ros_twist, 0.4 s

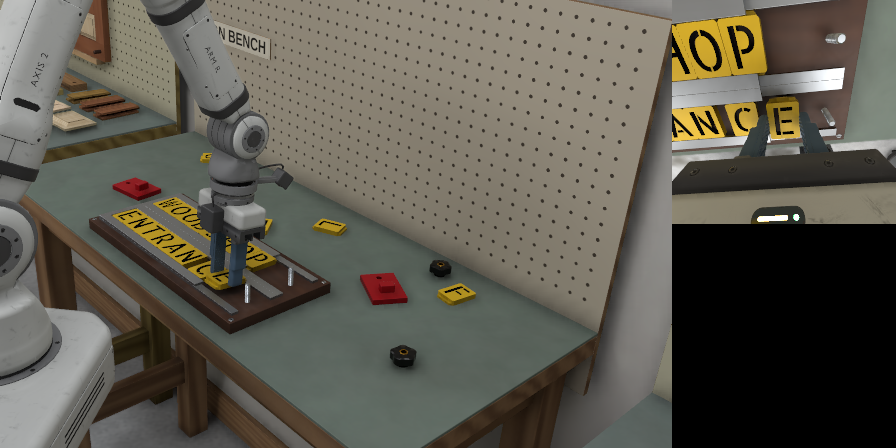R 327 -238 46, -7 6 -100, -68 -73 0, 37. Base. Camera -721 -470 651, 90 6 -43, 9 -99 6

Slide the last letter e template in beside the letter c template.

twist: {linear: {x: 0.001, y: -0.001, z: -0.006}, angular: {x: 0.01, y: 0.01, z: 0.01}}
gripper: {position: 0.030}
cmd_vel: {linear: {x: 0.000, y: 0.000}, angular: {z: 0.000}}
